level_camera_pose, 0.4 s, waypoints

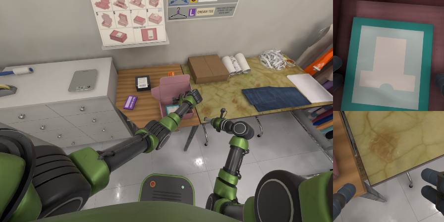R 300 692 387, 11 77 63, 99 0 -17, 80, tips 0 -49 145, 12 47 147, -12 48 147. L 67 782 520, -39 91 -11, -17 4 98, 113, tips 0 67 145, 12 -64 147, -12 -64 147. Base. Camera 1542, 0 84 55, 100 0 0
R575673347511577563599500483080t500500500i500500500m500500500 L517695380461591489483504598113t500500500i500500500m500500500 B500500500

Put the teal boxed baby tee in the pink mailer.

Rt500499500 L517689380461591488483505598115t500502500m500499500
